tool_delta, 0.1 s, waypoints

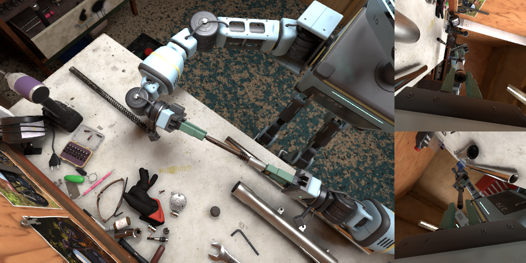R 42 619 223, 88 2 -47, 24 83 50, 25. L 230 627 124, -88 -5 47, 4 -100 -2, 25. Camera 779, 5 94 35, 100 -5 0

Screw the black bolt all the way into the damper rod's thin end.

R499500500500499402500 L500501499499499500475
